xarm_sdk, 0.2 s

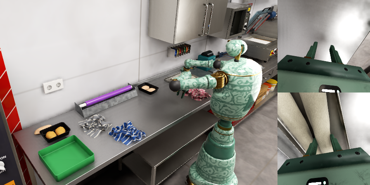R 642 -183 36, 22 -4 -97, -96 18 -23, 42. L 371 215 88, 17 -1 -99, -99 -1 -17, 41. Base. Camera -708 1726 1105, 64 -60 -48, -67 -74 3
right.set_servo_cartesian([642.2, -183.4, 35.9, -166.8, 0.1, -100.9])
right.set_gripper_position(322)
left.set_servo_cartesian([371.3, 215.0, 88.0, -170.2, -0.4, -89.7])
left.set_gripper_position(320)
base.move(0.0, 0.0, 0.0)

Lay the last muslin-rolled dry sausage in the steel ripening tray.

right.set_servo_cartesian([642.1, -184.2, 39.8, -166.0, 0.1, -100.2])
right.set_gripper_position(294)
left.set_servo_cartesian([371.5, 214.9, 88.0, -170.2, -0.3, -89.8])
base.move(0.0, -0.1, 0.0)
